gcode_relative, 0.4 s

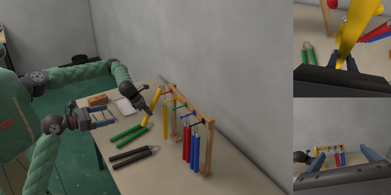R 757 39 603, 65 76 -7, 76 -64 13, 110. L 706 459 304, 46 30 -84, 65 -76 8, 27. Camera 1360 -663 1288, -42 71 -56, 88 48 -6

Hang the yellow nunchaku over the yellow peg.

T1 G91 G1 X0.4 Y0.3 Z-0.2
T2 G91 G1 X5.8 Y-4.5 Z-1.3 A-0.7 B-1.5 C0.1 S15.0
